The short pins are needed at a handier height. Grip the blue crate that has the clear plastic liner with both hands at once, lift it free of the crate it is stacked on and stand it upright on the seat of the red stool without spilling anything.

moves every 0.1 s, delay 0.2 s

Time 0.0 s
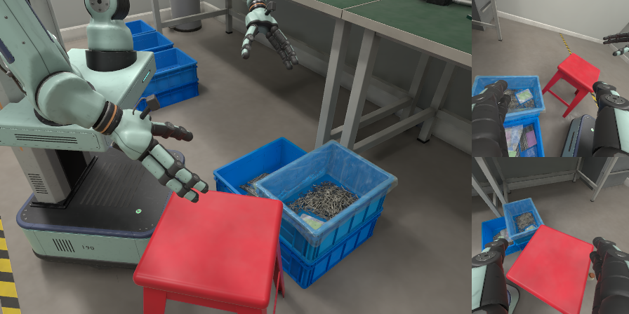C539 R474623400572567518521503402152t500408677i515590678m485590678e385500410 L524621527518553417415466459152t500592677i515409678m485409678e454517591

hold
R502500501501500500500t500504500i500497500m500497500 L501500500t500496500i500504500m500504500
R504501503502501501500t500507500i500493500m500493500 L504501501501500500500t500493500i500508500m500508500
R508502505505503502500t500510500i500490500m500490500 L508502501502499499500t500490500i500510500m500510500
R512503507507504504500t500510500i500489500m500489500 L511503502503499498500t500489500i500510500m500510500
R516504510509506505500t500509500i500489500m500489500 L514504502503499498500t500490500i500510500m500510500
R520504512511507506500t500508500i500489500m500489500 L518505503504499498500t500492500i500511500m500511500
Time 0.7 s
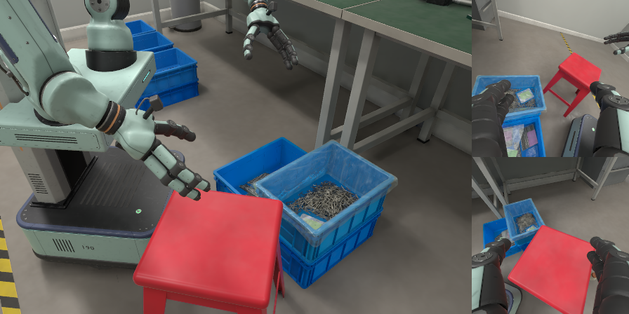C539 R475623401571568519520507402146t500415677i515583679m485583679e386500409 L526621527519554418415467458145t500585677i515417678m485417678e454517591

R524505514513507507500t500506499i500490499m500490499 L521507503505498497500t500494500i500511500m500511500
R526506515513508508500t500506499i500490499m500490499 L524506503506498497500t500495500i500511500m500511500
R527506516513508509500t500506500i500489500m500489500 L525507504506498497500t500494500i500511500m500511500
R528506517514508510500t500507500i500489500m500489500 L525507504506498497500t500493500i500511500m500511500
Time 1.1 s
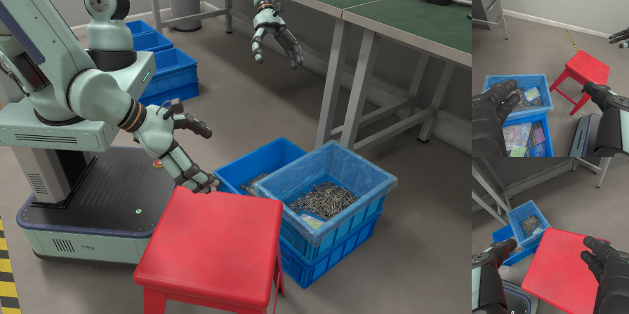C539 R483625406567570523509523403122t500426677i515570678m485570678e391502407 L533624528522558422415472455122t500574677i515430678m485430678e457519589

R528506517513508510500t500508500i500488500m500488500 L525507504506498496500t500492500i500511500m500511500
R528507517512508510500t500509500i500488500m500488500 L525507503506497496500t500492500i500511500m500511500
R529506517511507511500t500509500i500489500m500489500 L526508505507497496500t500491500i500511500m500511500
R530507518510507512500t500509500i500495500m500495500 L527508504507497496500t500491500i500505500m500505500
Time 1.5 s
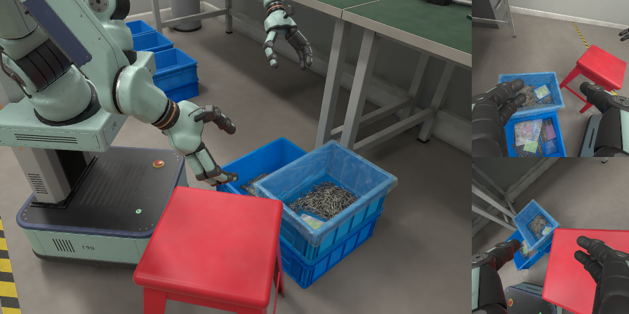C539 R495628413560574530494542409101t500433677i515557678m485557678e401506404 L544627530526564427415480451101t500566677i515443678m485443678e461521585

R531507519509508512500t500509500i500496500m500496500 L529508503507498496500t500491500i500505500m500505500
R534507521508509513500t500509500 L531509505507497496500t500491500
R536508522506509513500t500503500i500499500m500499500 L532509505508497496500t500491500
R536508522504508513500t500507499i500492499m500492499 L532509504508497496500t500494499i500508499m500508499
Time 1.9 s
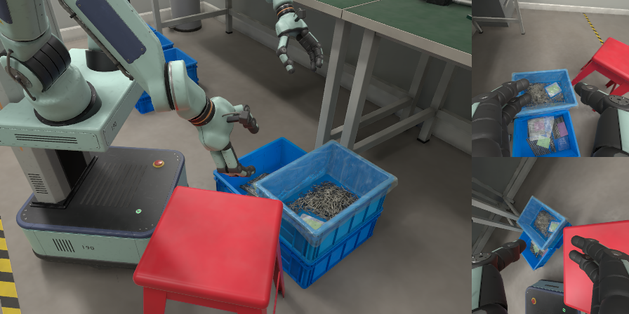C539 R507631421550579536477552418081t500444677i515548678m485548678e415509407 L555630532532569435416489447082t500556677i515451678m485451678e465525580

R535508521502508513500t500501500i500499500m500499500 L531509504508497495500t500500499i500501500m500501500
R536508522499509514500t500501500i500499500m500499500 L532509505508497495500t500499500
R538508525497510514500t500502501i500503501m500503501 L533510505508497495500t500499500
R538508525495510513500t500502500 L534510505508497495500e514520479
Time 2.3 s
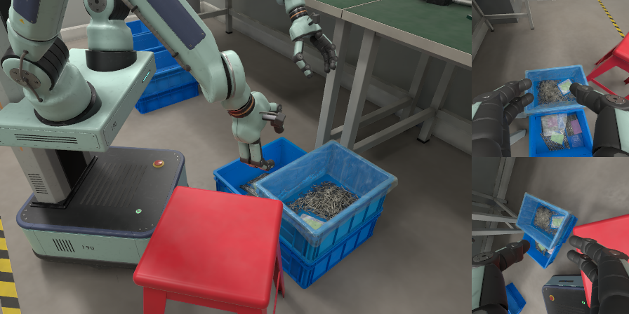C539 R521635430538585536458551425070t500451676i515543678m485543678e433513418 L569634534538574444418500443068t500548676i515457678m485457678e470531574

R538509525494511513500i500501500m500501500 L535510505508497495500
R537509524493511512500 L533509504508497495500
R535508523492511511500 L531509505508497496500
R530507520492509509500 L526508504507498496500
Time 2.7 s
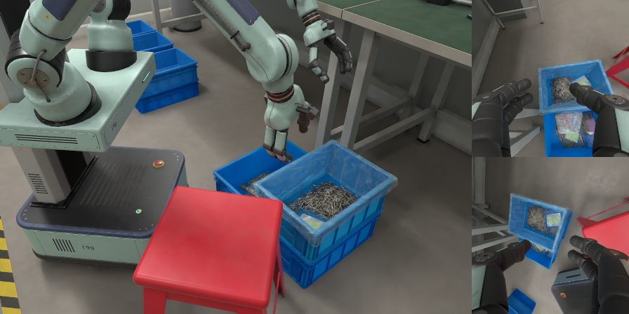C539 R537639440525593526439536430071t500452677i515546678m485546678e450521439 L583639537545577454420511441070t500548677i515455678m485455678e476539566

R525506516493508507500 L522507502505498497500
R518504511494506505500 L517505502504498497500
R512503508496504503500 L512503502503499498500
R507502504498503501500 L506501501
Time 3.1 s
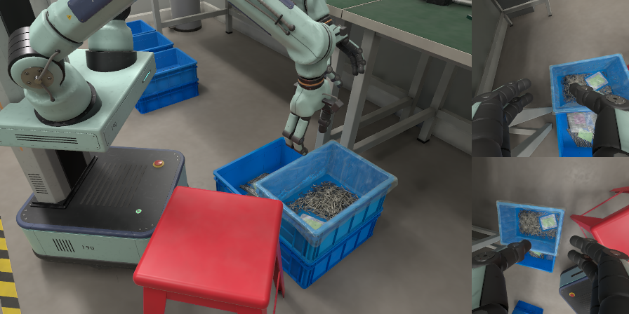C539 R549642448514598513426519436071t500452676i515546678m485546678e462534457 L595642539550579463423521440070t500547677i515455678m485455678e481548560

R503501502
R500500501500500500500
hold
hold
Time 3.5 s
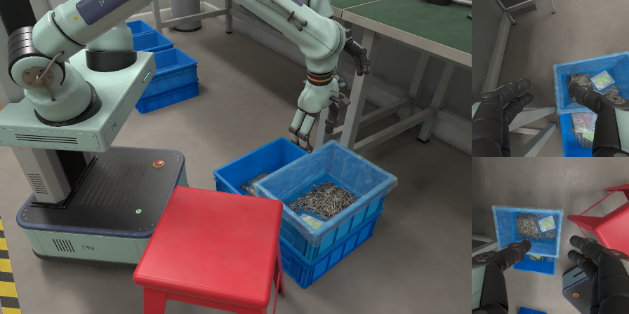C539 R553643450511599509422514439071t500452676i515546678m485546678e465539462 L598643539551579465423523440070t500547677i515455678m485455678e482551559

L500500500
R500503500 L500502500
R500507500e500507501 L500507500e500506498
R500513500e500513501 L500513500e499512498
R500517500e500518500 L500517500e499517499
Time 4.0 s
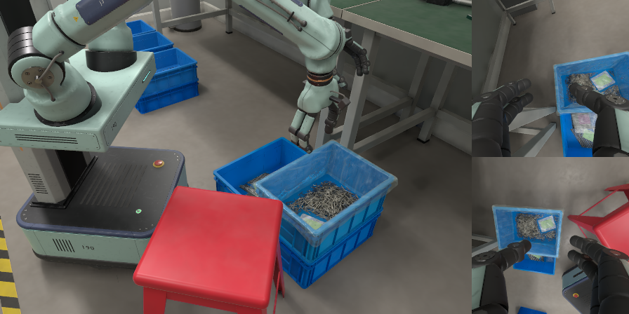C539 R553644450511599509422514439071t500452676i515546678m485546678e465539462 L598644539551579465423524440070t500547677i515455678m485455678e482551559

R500520500e500520499 L500520500e500519500
R500524500e501522500 L500524500e501522501
R500524500e501522500 L500525500e501522501
R500522500e500521500 L500522500e500521500
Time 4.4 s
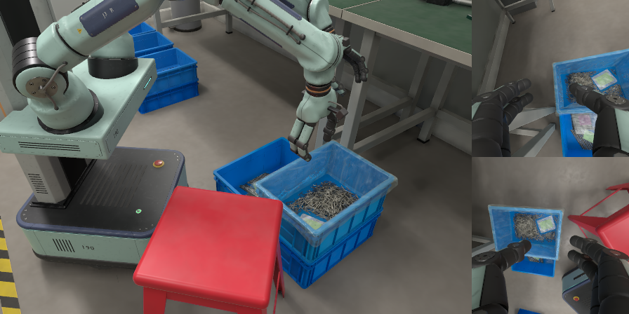C539 R553651450511599509422514439071t500452676i515546678m485546678e466546462 L598652539551579465423524440070t500547677i515455678m485455678e482558559

R500519500e500520500 L500520500e499520500
R500520500e500520500 L500520500e500520500
R500520500e500520500 L500520500e500519500
R500519500e500520500 L500519499e499518500
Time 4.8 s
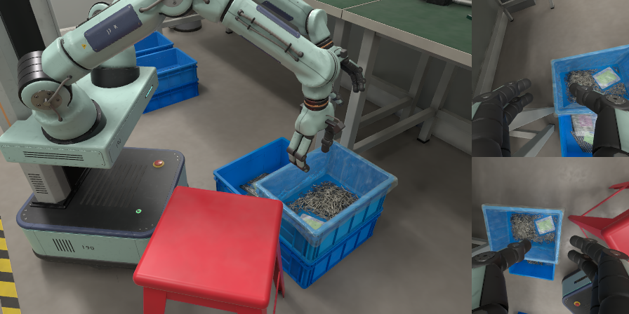C539 R553661450511599509422514439071t500452676i515546678m485546678e466555462 L598661539551579465423524440070t500547677i515455678m485455678e482567559

R500518500e499519500 L500518500e499518500
R500518500e499519500 L500518500e499518500
R500519500e499520500 L500519500e499519500
R500521500e500521500 L500521500e500520500
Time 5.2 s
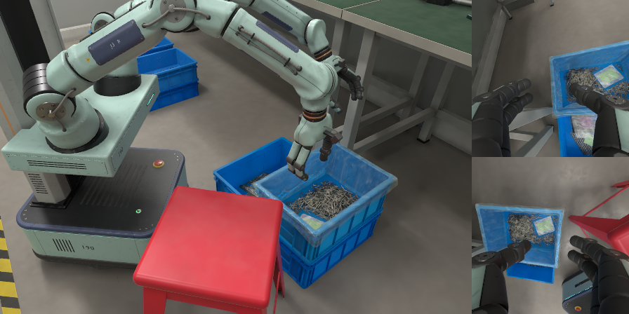C539 R553669450511599509422514439071t500452676i515546678m485546678e466563462 L598669539551579466424524440070t500547677i515455678m485455678e482575559

R500519500e500520500 L500519500e499519500
R500520500e500520500 L500520500e499519500
R500519500e500520500 L500520500e499519500
R500520500e500520500 L500520500e500519499
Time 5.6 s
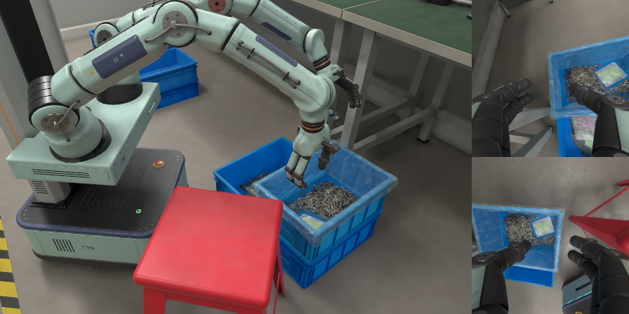C539 R553677450511599509422514439071t500452676i515546678m485546678e466571462 L598678539551579465424524440070t500547677i515455678m485455678e482583559

R500519500e499519500 L500518500e499518500
R499518500e499519500 L500517499e499518500
R499519500e499520500 L500520500e499519500
R500521500e500521500 L500521500e500521500
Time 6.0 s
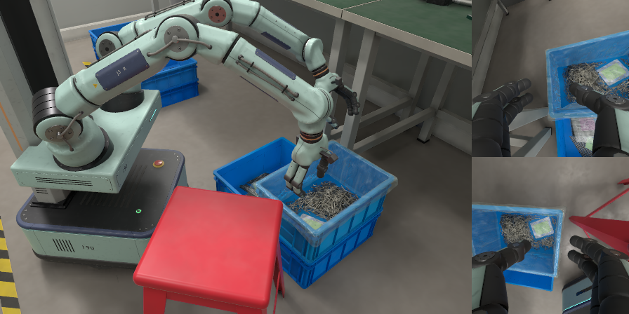C539 R553686450511599509422514439071t500452676i515546678m485546678e466580462 L598686539551579465423524440070t500547677i515455678m485455678e482591559

R500521500e500521500 L500521500e500520500
R500520500e500520500 L500520500e499519500
R500518500e500519500 L500519500e499519500
R500519500e500520500 L500519500e499519500
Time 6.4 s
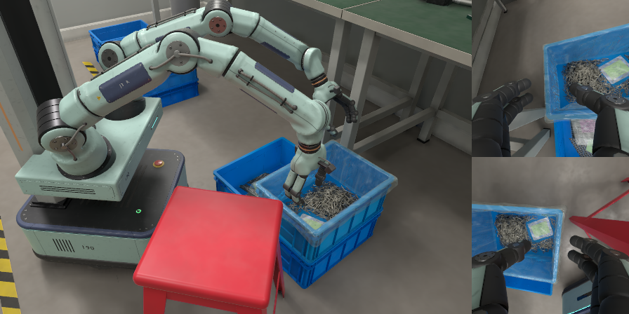C539 R553694450511599509422514439071t500452676i515546678m485546678e466588462 L598695539551579465423524440070t500547677i515455678m485455678e482600559

R500519500e500520500 L500519500e499519499
R500517500e499519500 L500517500e499518499
R500513500e498517499 L500513500e498516499
R500509500e498512500 L500508501e498511500
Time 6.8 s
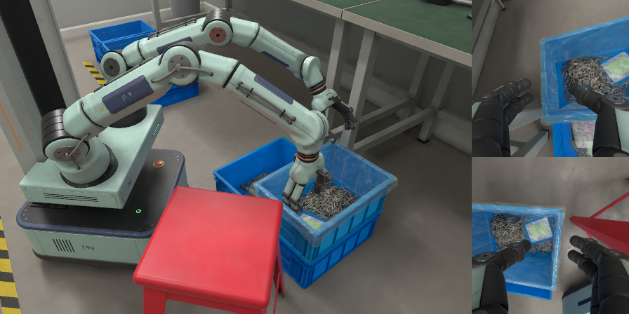C539 R553702450511599509422514439071t500452676i515546678m485546678e466596462 L598703539551579465423524440070t500547677i515455678m485455678e482608559

Re499505500 L500504500
hold
hold
hold
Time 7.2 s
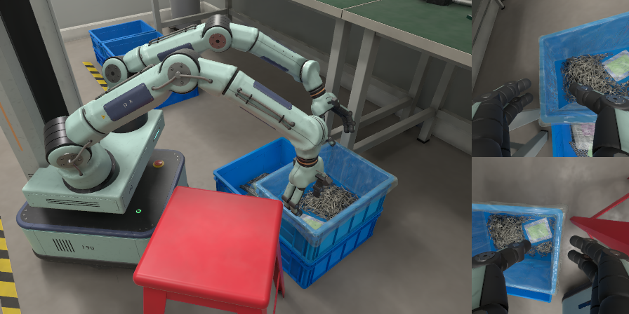C539 R553705450511599509422514439071t500452676i515546678m485546678e465601462 L598705539551579465423524440070t500547677i515455678m485455678e482613559

hold
hold
R502502501t500503500i500497500m500497500 L502504501501500499500t500497500i500504500m500504500
R505503502t500507500i500493500m500493500 L505510501t500493500i500507500m500507500
R508503499t500510500i500490500m500490500 L510518501501500499500t500490500i500505500m500505500
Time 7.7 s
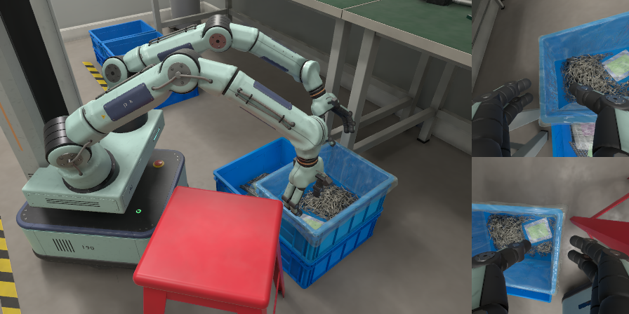C539 R553705450511599509422514439071t500452676i515546678m485546678e465601462 L598706539551579466423524440070t500547677i515455678m485455678e482613559

R508502494t500504500i500497500m500497500 L514523501501500499500t500495500i500505500m500505500
R505504488t500514497i500489498m500489498 L516526501501500498500t500495500i500505500m500505500
R502508486t500501500i500498500m500498500 L516529502501499497500t500497499i500504499m500504499
R499516488t500504500i500496500m500496500 L515531501501499497500t500486497i500511498m500511498
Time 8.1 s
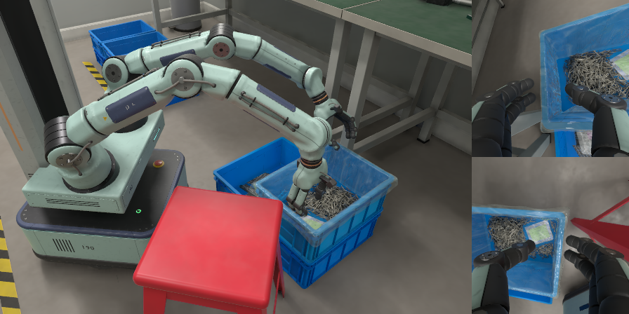C539 R556706449511599509422514439056t500460677i515538678m485538678e467604461 L603713540552578467424526441056t500539677i515461678m485461678e485620558

R496527492t500497502i500501501m500501501 L513531500501500498500t500499500i500501500m500501500
R493536498t500499501 L511530499501500498500t500491499i500508499m500508499
R493541503 L509529498t500506502i500497501m500497501
R493541507 L506526496t500504501
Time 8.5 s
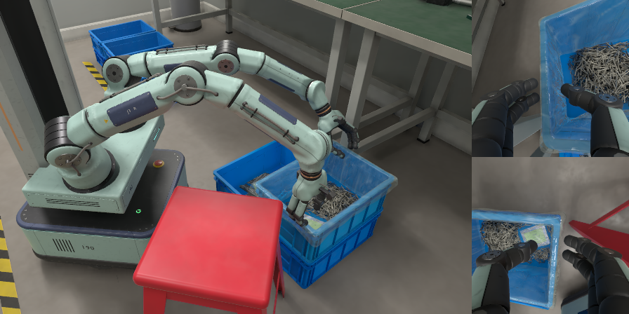C539 R555715445511599509422514439048t500464677i515535678m485535678e469607458 L608726540554578468425529441042t500532675i515467677m485467677e489635559

R494537508 L505523496
R496529506 L505517495
R498522504 L504515495
R499516503 L504512495
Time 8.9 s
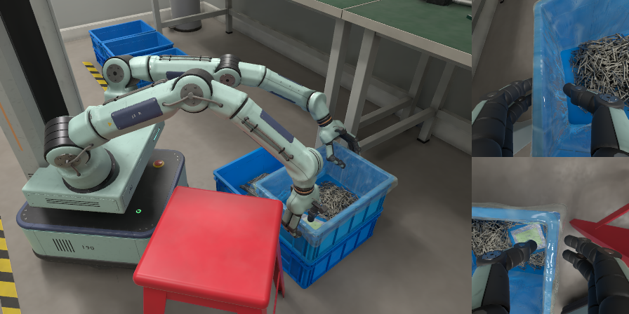C539 R552731447511599509422514439049t500463677i515535678m485535678e472614459 L611736539555577469425530441048t500536677i515466678m485466678e490649559

R499512502 L504510495
R500507501 L502506497
R500503500
L500499500
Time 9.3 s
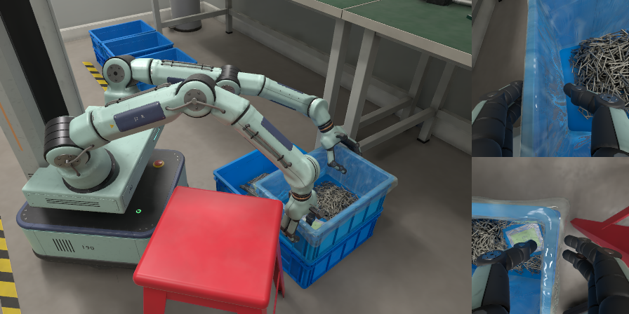C539 R552738449511599509422514439049t500463677i515535678m485535678e473617460 L613741537555577469425530441048t500536677i515465678m485465678e490659559

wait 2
Rt500504500i500496500m500496500 Lt500497500i500504500m500504500
Rt500506500i500495500m500495500 Lt500495500i500505500m500505500
Ri500495500m500495500 Li500505500m500505500
Rt500506500i500495500m500495500 Lt500495500i500505500m500505500
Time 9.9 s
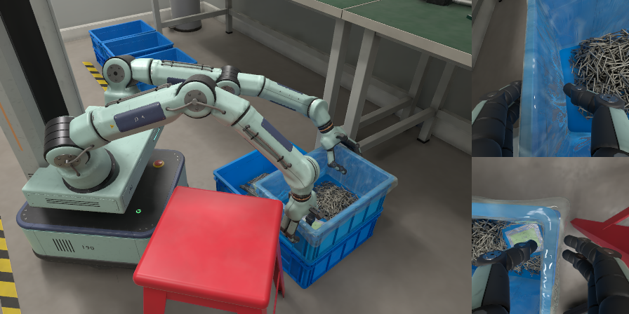C539 R552738449511599509422514439046t500465677i515534678m485534678e473618460 L613741537556577469425530441046t500535677i515467678m485467678e490660559

Rt500506500i500495500m500495500 Lt500495500i500505500m500505500
Rt500505500i500495500m500495500 Lt500495500i500505500m500505500
Rt500506500i500495500m500495500 Lt500495500i500505500m500505500
Rt500505500i500495500m500495500 Lt500495500i500505500m500505500
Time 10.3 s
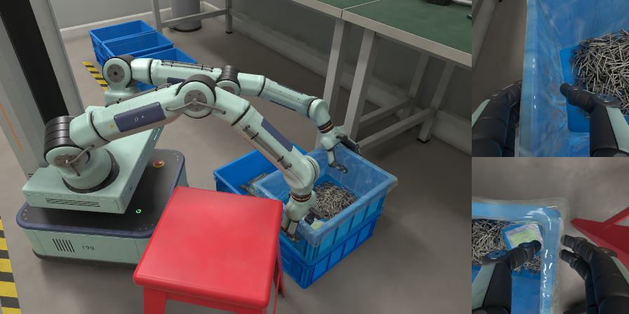C539 R552738449511599509422514439033t500472677i515528678m485528678e473618460 L613741537556577469425530441033t500529676i515473678m485473678e490660559

Rt500505500i500495500m500495500 Lt500495500i500505500m500505500
Rt500505500i500495500m500495500 Lt500495500i500505500m500505500
Rt500505500i500495500m500495500 Lt500495500i500501500m500505500
Rt500505500i500495500m500495500 Lt500495500m500505500
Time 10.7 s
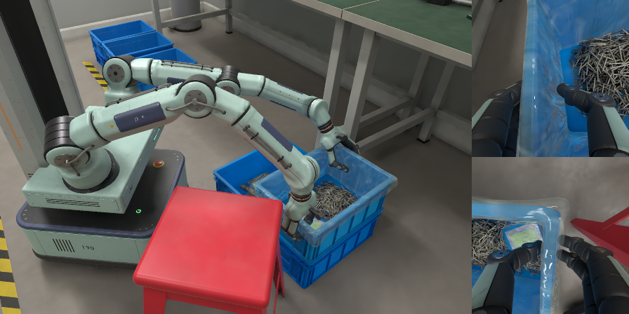C539 R552738449511599509422514439021t500478677i515522678m485522678e473618460 L613741537556577469425530441023t500523676i515477679m485478678e490660559

Rt500505500i500495500m500495500 Lt500495500m500505500
Rt500505500i500495500m500495500 Lt500495500i500500499m500505500
Rt500505500i500495500m500495500 Lt500495500m500505500
Rt500506500i500495500m500495500 Lt500495500m500505500
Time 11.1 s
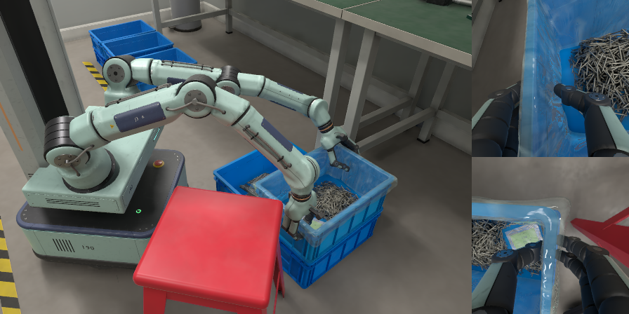C539 R552738449511599509422514439010t500484677i515516678m485516678e473618460 L613741537555577469425530441014t500517676i515477679m485483678e490660559

Rt500506500i500495500m500495500 Lt500495500m500500499
Rt500502499i500499500m500499500 Lt500495500m500499500
Rt500514493i500490496m500490496 Lt500494500
Rt500526486i500481491m500481491 Lt500499499
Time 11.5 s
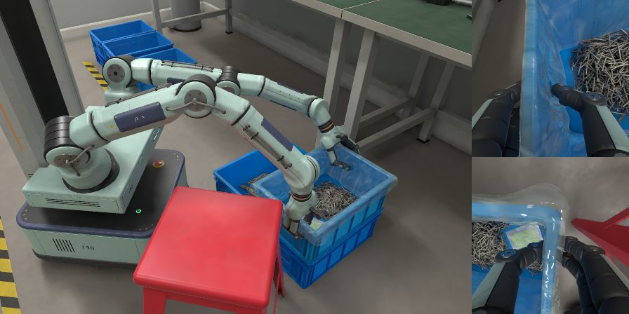C539 R552738449511599509422514439004t500486678i515513679m485513679e474618460 L613741537555577468425529441009t500513677i515476678m485485678e490660559

Rt500535480i500474487m500474487 Lt500487494i500510497m500510496
Ri500475488m500475488 Lt500476487i500520493m500520492
Rt500533481 Lt500468481i500526490m500526488
Lm500522490
